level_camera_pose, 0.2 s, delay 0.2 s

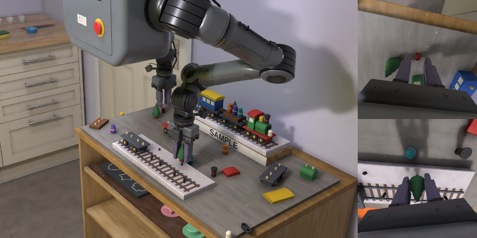R 41 805 1406, 0 100 0, 80 0 -59, 33. L -35 813 1869, 0 100 -1, 78 0 62, 30. Base. Camera 871, 2 43 90, 100 -4 0
R510701602500600500580500441033 L491703717500600499578500562030 B500500500

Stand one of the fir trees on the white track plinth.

R510704602500600500580500441027 L492710717
